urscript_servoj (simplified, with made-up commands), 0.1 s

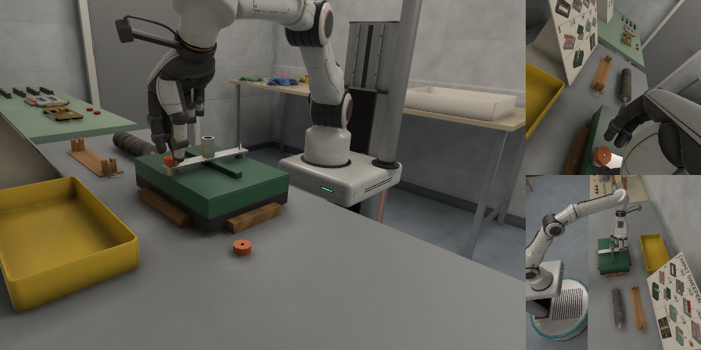R joints -20 42 51 -83 135 67, 690 97 949, 0 0 -100, -20 -98 0, 40, tips 21 35 176, 34 97 178, 9 98 177, -14 58 92, -30 55 82. Torso joints 362. Camera 1016 686 1145, -65 -67 -35, -73 68 4
servoj([-0.3483, 0.7291, 0.8852, -1.4471, 2.3642, 1.1684])
rq_move(180)
set_thumb([0.021, 0.035, 0.176])
set_index([0.034, 0.097, 0.178])
set_middle([0.009, 0.098, 0.177])
set_ring([-0.014, 0.058, 0.092])
set_little([-0.030, 0.055, 0.082])
set_torso([0.362])

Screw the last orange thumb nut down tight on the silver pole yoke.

servoj([-0.3885, 0.5992, 1.0451, -1.3304, 2.0934, 1.1572])
rq_move(179)
set_thumb([0.020, 0.035, 0.176])
set_middle([0.009, 0.097, 0.177])
set_ring([-0.014, 0.058, 0.093])
set_little([-0.030, 0.055, 0.084])
